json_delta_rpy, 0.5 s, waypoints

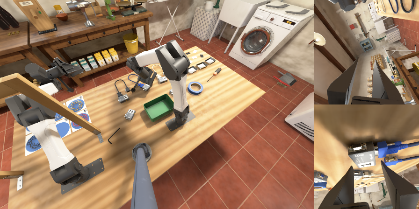R 415 -242 33, 24 -48 -84, 89 46 -1, 66. L 604 122 182, 15 -99 7, 61 4 -79, 38. Camera -100 -34 630, 46 -26 -85, -49 -87 0

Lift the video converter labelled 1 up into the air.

{"right": {"position": {"x": 7.3, "y": -12.3, "z": -19.3}, "rotation": {"roll": -0.1, "pitch": -0.4, "yaw": 0.0}, "grip": 0.89}}
